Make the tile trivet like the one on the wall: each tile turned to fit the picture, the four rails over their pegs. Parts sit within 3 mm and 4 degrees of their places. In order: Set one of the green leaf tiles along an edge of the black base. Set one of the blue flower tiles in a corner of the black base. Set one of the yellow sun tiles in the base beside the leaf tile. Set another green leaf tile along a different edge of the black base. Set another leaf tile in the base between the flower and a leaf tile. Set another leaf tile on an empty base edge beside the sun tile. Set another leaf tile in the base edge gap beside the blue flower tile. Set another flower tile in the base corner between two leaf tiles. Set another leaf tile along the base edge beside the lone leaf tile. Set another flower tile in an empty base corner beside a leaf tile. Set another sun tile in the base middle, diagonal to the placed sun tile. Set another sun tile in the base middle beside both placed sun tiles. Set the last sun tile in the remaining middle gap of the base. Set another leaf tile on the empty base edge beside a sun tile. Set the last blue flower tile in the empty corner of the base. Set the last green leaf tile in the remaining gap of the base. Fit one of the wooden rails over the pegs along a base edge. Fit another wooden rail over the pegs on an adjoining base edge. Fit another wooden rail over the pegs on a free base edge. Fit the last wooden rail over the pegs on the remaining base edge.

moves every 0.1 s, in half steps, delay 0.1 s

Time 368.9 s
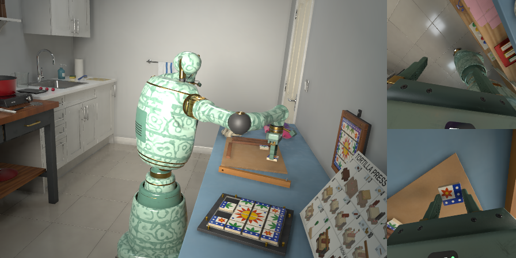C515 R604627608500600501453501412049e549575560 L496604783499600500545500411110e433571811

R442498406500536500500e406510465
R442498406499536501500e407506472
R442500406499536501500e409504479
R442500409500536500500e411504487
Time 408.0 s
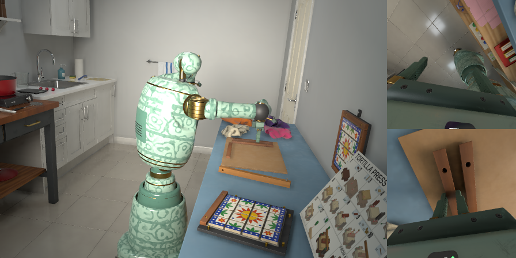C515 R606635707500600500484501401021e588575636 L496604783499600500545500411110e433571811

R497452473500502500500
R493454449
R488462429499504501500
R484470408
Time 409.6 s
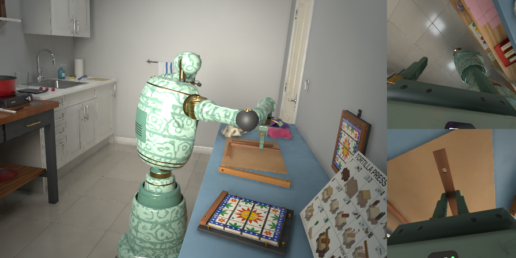C515 R594623626501600501474501404021e556574564 L496604783499600500545500411110e433571811

R482500391
R483500392497504500500
R483500392497504500500
R482500391499504501500e420520471
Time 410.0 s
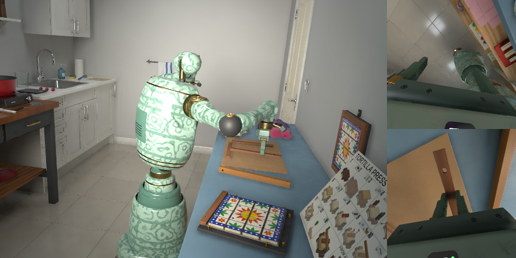C515 R591623606501600501471501404021e541577556 L496604783499600500545500411110e433571811

R483500389500504500500
R485500391499504499500
R482500391497504500500
R483498389499506501500e446498493
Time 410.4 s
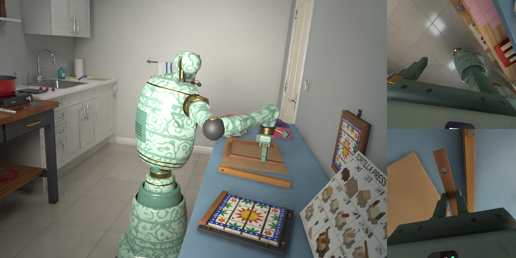C515 R587623579501600501468501405021e521580550 L496604783499600500545500411110e433571811

R483498389e455498496
R483500389497504500500e459494497
R482500391497504500500e466490499
R482498391497504500500e475490499
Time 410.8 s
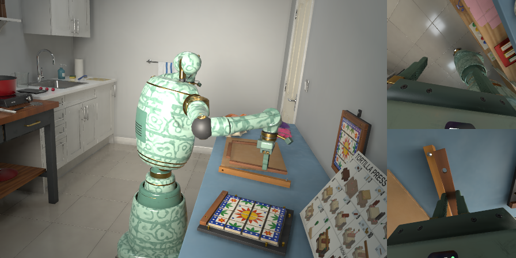C515 R584623558501600501465501406021e513579549 L496604783499600500545500411110e433571811

R483498389497504500500e483490500
R482500388e492488500
R483502389500502500500e503488500
R485504391e511488500
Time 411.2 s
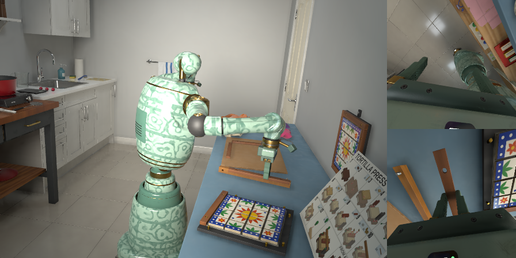C515 R581623535501600501463501407021e509577549 L496604783499600500545500411110e433571811

R483506392e521490499
R483508400e525494501
R487512416e530498502
R491512432
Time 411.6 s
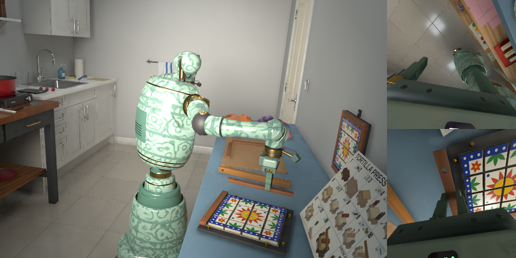C515 R577625513501600501462502408021e513575549 L496604783499600500545500411110e433571811

R493510446
R494506462
R495504477
hold
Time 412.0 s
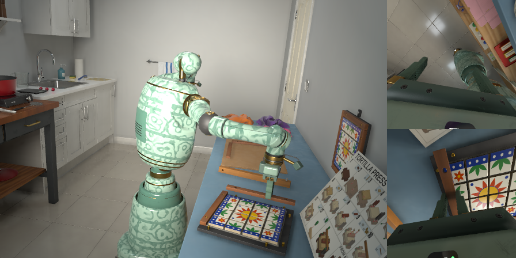C515 R576627503502600501462501407021e520575550 L496604783499600500545500411110e433571811

R500500497
hold
hold
hold
R509514524
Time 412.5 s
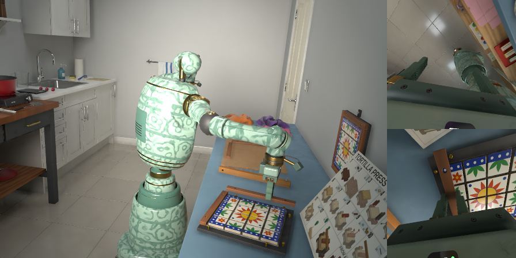C515 R576627502501600500462501407021e521575550 L496604783499600500545500411110e433571811

R517528544
R513530534
R504528513
R499520501
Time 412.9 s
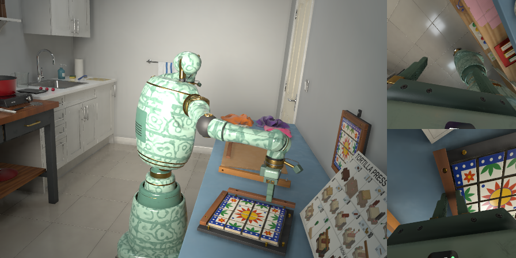C515 R579634508501600500462500407021e518578550 L496604783499600500545500411110e433571811

R500510500
R501506499
hold
hold
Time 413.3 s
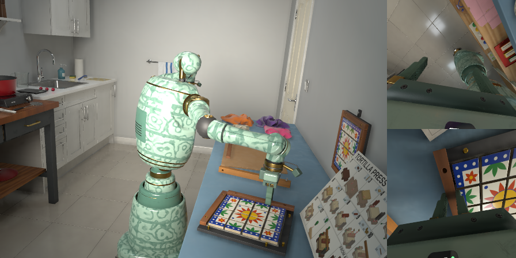C515 R578635508501600500462501408021e518578550 L496604783499600500545500411110e433571811

R501500499500500500510
R501500499500500500509
hold
R500498500
hold
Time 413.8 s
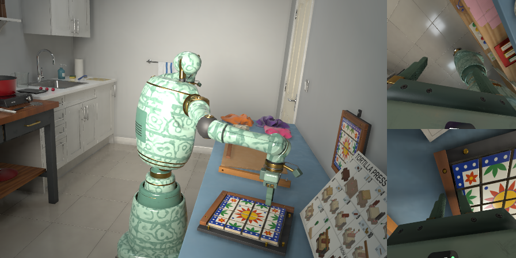C515 R579635508501600501462501408030e519578550 L496604783499600500545500411110e433571811

hold
R499492499
R496484496
R492488486
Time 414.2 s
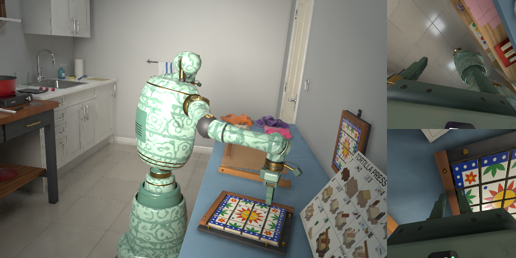C515 R579634508501600500462501407030e518578550 L496604783499600500545500411110e433571811

R489496477
R491506479e507508502
R495512486
R499512496
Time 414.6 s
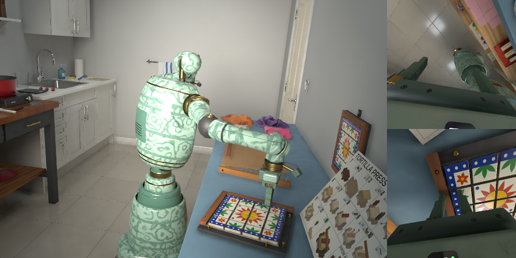C515 R577634504501600501462501408030e520578550 L496604783499600500545500411110e433571811

R500510500
R500506500
R499506499
hold
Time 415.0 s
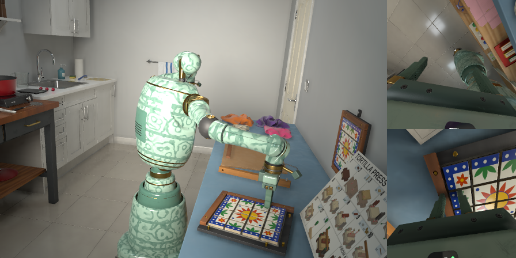C515 R577635504501600500462501407029e520579550 L496604783499600500545500411110e433570811

hold
R499494499
R500480500501500499506
R501472513
R502472528500498500500
R506476550
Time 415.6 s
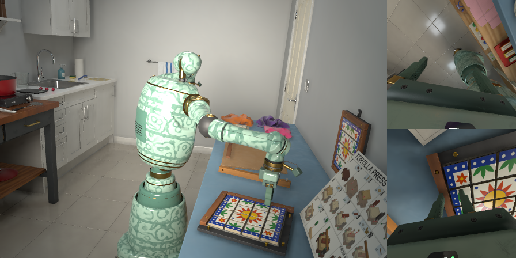C515 R577632505502600501462502407035e519577550 L496604783499600500545500411110e433571811

R511482570500498500500e463502499
R514486588500496500500e466506499
R515488601500496500500e475508499
R517492608e483506500
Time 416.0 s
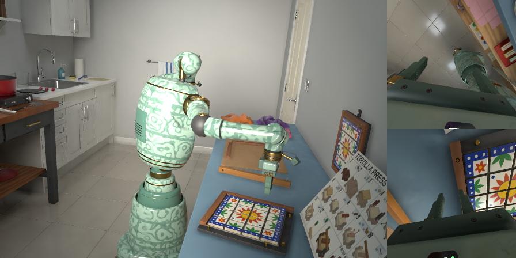C515 R579628519501600500464500407035e512577549 L496604783499600500545500411110e433571811

R517496608503496500500e494506500
R517498608503496500500e503510500
R517498608503496500500e511512500
R518496609e520510501
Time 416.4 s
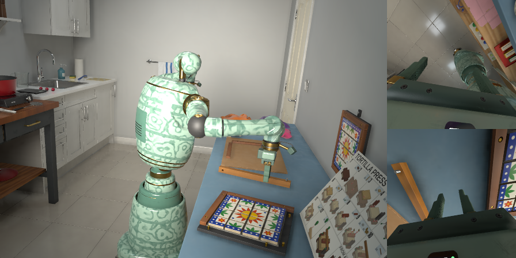C515 R582626543501600500467500406035e509578549 L496604783499600500545500411110e433571811

R518496609500496500500e528506501
R517498608e538508503
R518498609503496500500
R518498609503496500500
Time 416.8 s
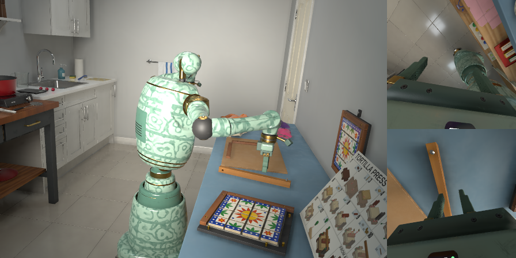C515 R586626566501600499469500405035e515580550 L496604783499600500545500411110e433571811

R517498608
R517496608503496500500
R517496608
R517498608501496501500
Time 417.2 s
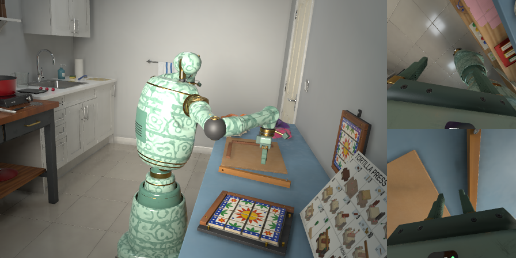C515 R589625590501600500471500404035e528580551 L496604783499600500545500411110e433571811

R517498608500496500500
R518496609501496499500
R518496607
R517496605501496501500
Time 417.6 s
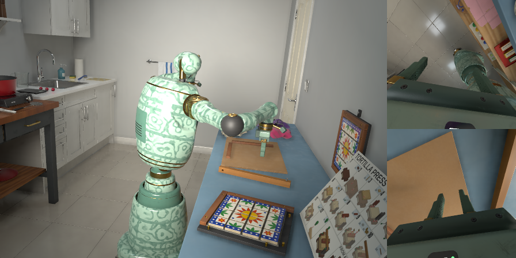C515 R593625616501600500474500403035e550575560 L496604783499600500545500411110e433571811

R517498608e587474561
R517498608503496500500
R518494607501496499500
R518496607
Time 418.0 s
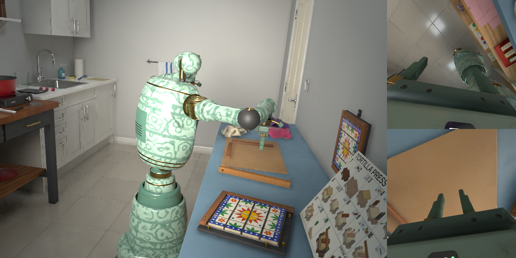C515 R596624637500600500477500403035e564571571 L496604783499600500545500411110e433571811

R519496608501498499500
R518498607503496500500
R517496608503496500500
R518496607501496499500
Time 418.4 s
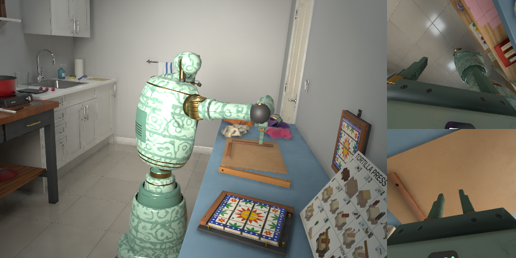C515 R600624663500600500479500402035e581568596 L496604783499600500545500411110e433571811

R520496605501496499500
R517496597501496499500
R513498581
R511498564500496500500
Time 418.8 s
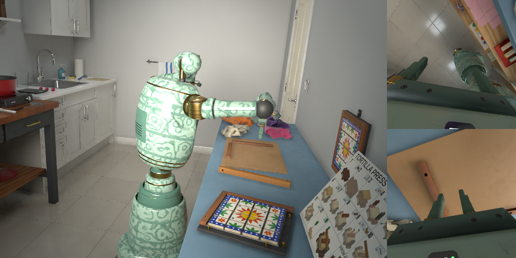C515 R604623685500600500482500402035e587568616 L496604783499600500545500411110e433571811

R508498550
R507498534501498499500
R504498519
R501498507
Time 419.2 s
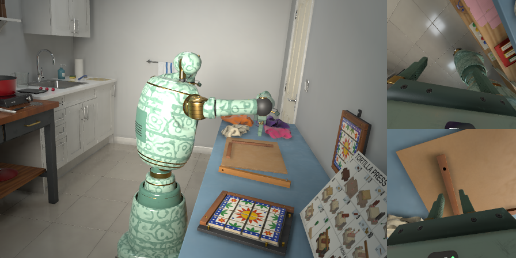C515 R605623694499600500484500401035e588567624 L496604783499600500545500411110e433571811

hold
hold
hold
hold
R497514500
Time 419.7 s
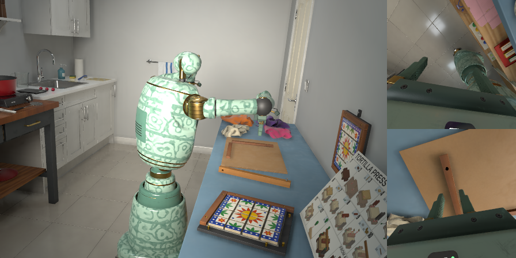C515 R605623695500600500484500401035e588567624 L496604783499600500545500411110e433571811

R496532501
R494546500500498500500
R496552498
R499546499
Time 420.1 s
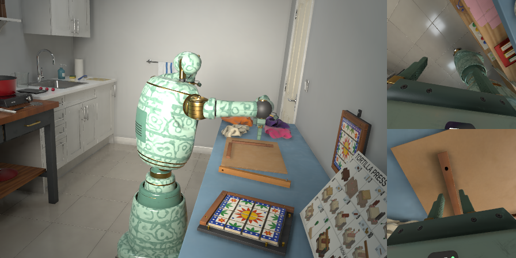C515 R605631696500600500485500401035e588571625 L496604783499600500545500411110e433571811

R499534499
R497522500
R499510501
R500504500
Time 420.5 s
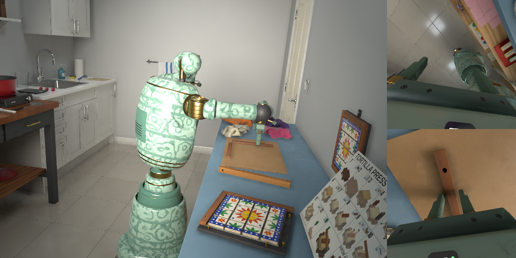C515 R604638696500600500484500401035e588576625 L496604783499600500545500411110e433571811

hold
hold
R500498500500500500479
hold
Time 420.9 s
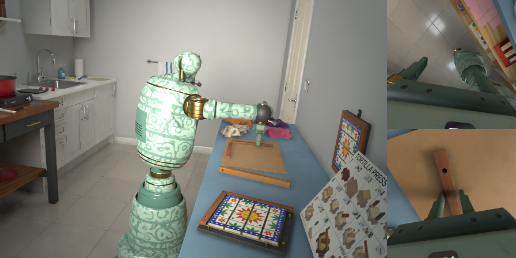C515 R605638696500600500484500401035e588576625 L496604783499600500545500411110e433571811

hold
hold
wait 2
R499484499500500500490
R499468499
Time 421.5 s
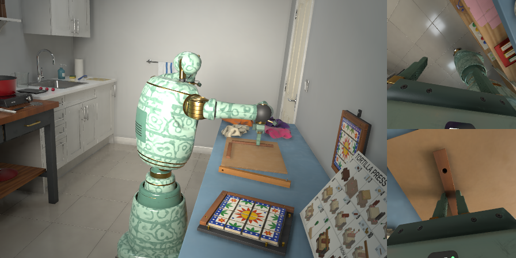C515 R605638696500600500484500401021e588576625 L496604783499600500545500411110e433571811

R499444499
R499430499
R497440500
R500462500
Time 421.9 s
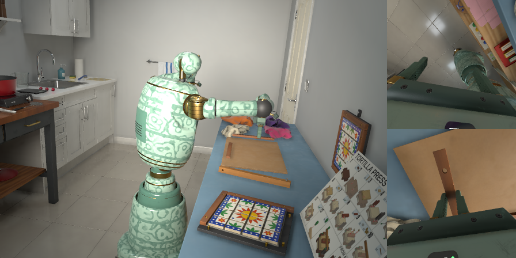C515 R604625695500600500485500401021e588570624 L496604783499600500545500411110e433571811

R500484500
hold
hold
B499498500
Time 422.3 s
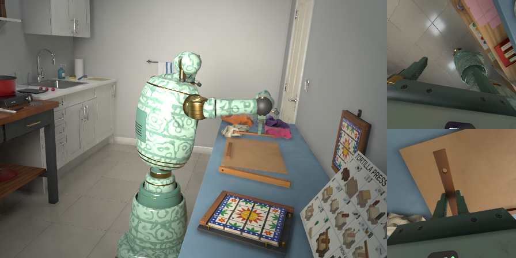C515 R605622695500600500485500401021e588567624 L496604783499600500545500411110e433571811

B494492500
B488483500
B482475500
B477468499
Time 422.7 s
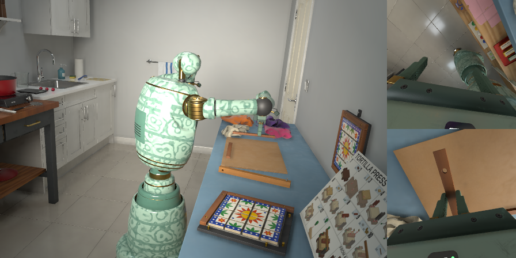C515 R604622690500600500485500401021e587567620 L495604778499600500545500411110e432571806

B474463499
B472460500
B471459500
B472460499
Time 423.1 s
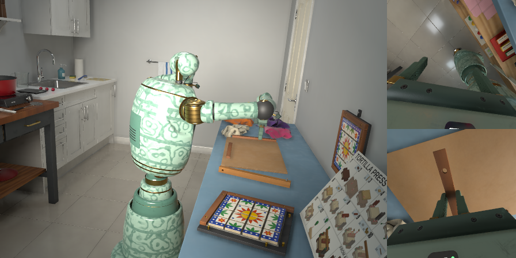C515 R600622666500600500484500401021e583567595 L492604754499600500545500411110e429571782

B475463499
B478468500
B483475500
B488483500
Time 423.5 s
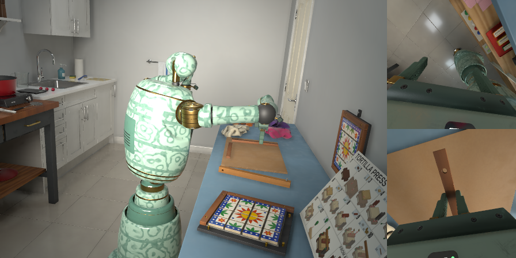C515 R598622650500600500484500401021e581567581 L490604738499600500545501410110e427571768

B494492500
hold
hold
hold
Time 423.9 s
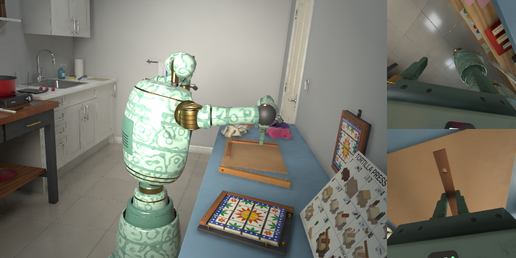C515 R597622647500600500484500401021e580567575 L489604735499600500544500410110e426571762

hold
hold
hold
R496498487
